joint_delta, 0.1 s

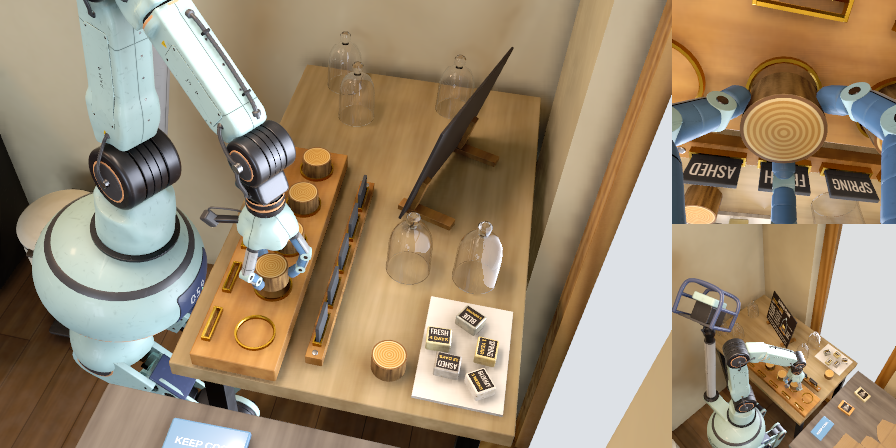R joints 26 -14 133 7 51 -100, 242 -117 79, 0 1 -100, 34 94 1, 50, tips 0 -33 146, 29 17 146, -28 16 146. Torso joints 149. Base. Camera 524 -864 1013, -16 67 -72, 97 23 0

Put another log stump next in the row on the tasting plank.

R499502500499498502485t500511497i485491495m514493495 B500500500
